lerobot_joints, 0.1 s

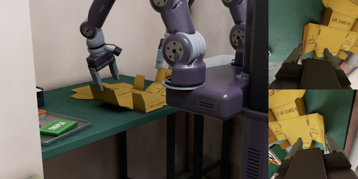R joints 8 21 22 100 28 43 -30, 440 -170 110, 0 33 -95, 1 -95 -33, 79. L joints 8 19 24 101 28 42 -29, 432 171 109, 0 -32 -95, 2 -95 32, 76. Torso joints 652. Base. Camera -617 1068 443, 69 -68 -26, -71 -71 -1
{"right_j1.pos": 8.1, "right_j2.pos": 21.1, "right_j3.pos": 22.1, "right_j4.pos": 99.5, "right_j5.pos": 28.0, "right_j6.pos": 43.4, "right_j7.pos": -30.2, "right_grip.pos": 84, "left_j1.pos": 8.2, "left_j2.pos": 19.1, "left_j3.pos": 23.8, "left_j4.pos": 100.7, "left_j5.pos": 27.9, "left_j6.pos": 42.4, "left_j7.pos": -28.7, "left_grip.pos": 81, "t1.pos": 652.3, "forward.pos": 0.0, "left.pos": 0.0, "turn_left.pos": 0.0}

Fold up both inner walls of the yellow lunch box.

{"right_j1.pos": 3.5, "right_j2.pos": 19.7, "right_j3.pos": 20.8, "right_j4.pos": 100.6, "right_j5.pos": 22.1, "right_j6.pos": 42.1, "right_j7.pos": -21.0, "right_grip.pos": 57, "left_j1.pos": 3.1, "left_j2.pos": 17.7, "left_j3.pos": 22.2, "left_j4.pos": 101.7, "left_j5.pos": 21.8, "left_j6.pos": 41.0, "left_j7.pos": -18.6, "left_grip.pos": 53, "t1.pos": 652.2, "forward.pos": -0.1, "left.pos": -0.1, "turn_left.pos": 0.0}
